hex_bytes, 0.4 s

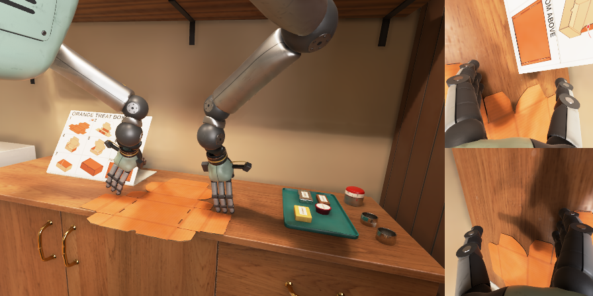R 37 297 725, 27 85 45, -15 50 -86, 126, tips 0 -75 145, 23 74 146, 0 74 146, -23 70 148. L -333 293 819, -26 76 59, 45 -44 77, 126, tips 0 76 145, 23 -74 147, 0 -74 147, -23 -73 147. Base. Camera 354, 1 21 98, 100 -6 0

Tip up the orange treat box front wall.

7E487074C80B7B87A500080080080080080080080080080080082C7E885F71473782981D7D0000800800800800800800800800800800800800800800800
